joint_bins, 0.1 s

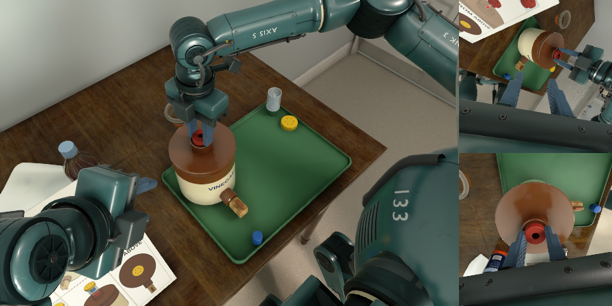R joints 108 -5 -103 65 -64 83 -36, 475 96 191, -3 7 -100, -98 -22 1, 31. L joints 124 90 -94 125 121 -77 -110, 359 272 303, 33 -55 -77, 38 -66 64, 40. Torso joints 298. Base. Camera 123 305 707, 44 -36 -82, -65 -76 -2

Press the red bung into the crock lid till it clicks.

128 128 128 128 128 128 128 0 128 128 128 128 128 128 128 94 128 128 128 128
